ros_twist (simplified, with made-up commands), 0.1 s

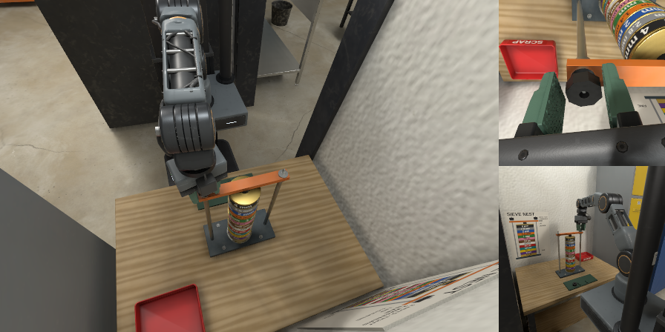R 601 -70 361, 0 3 -100, -20 98 3, 39. Base. Camera 852 -88 807, -52 25 -82, 33 94 8

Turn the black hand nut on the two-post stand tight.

twist: {linear: {x: 0.000, y: 0.000, z: 0.000}, angular: {x: -0.02, y: -0.01, z: 0.26}}
gripper: {position: 0.044}
cmd_vel: {linear: {x: 0.000, y: 0.000}, angular: {z: 0.00}}
